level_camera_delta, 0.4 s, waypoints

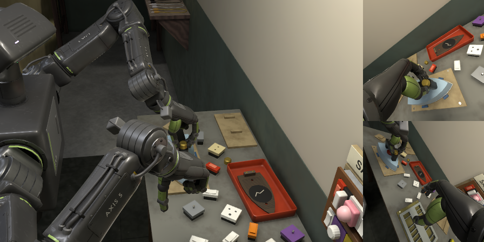R 11 570 590, 0 100 0, 72 0 70, 68, tips 15 5 125, 24 88 126, 6 88 126, -10 40 66, -21 39 59. L 21 657 888, 0 100 0, -92 0 -39, 16, tips 14 -31 124, 24 -61 126, 7 -62 125, -10 -40 58, -21 -40 53. Base. Camera 782, 1 55 84, 100 -3 0

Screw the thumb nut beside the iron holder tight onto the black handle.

R500500500500500500501t500499500i500500500m500501500r500500500l500500500 L500500501500591500485t503485496i498509497m499507497r499498498l500499499 B500500500
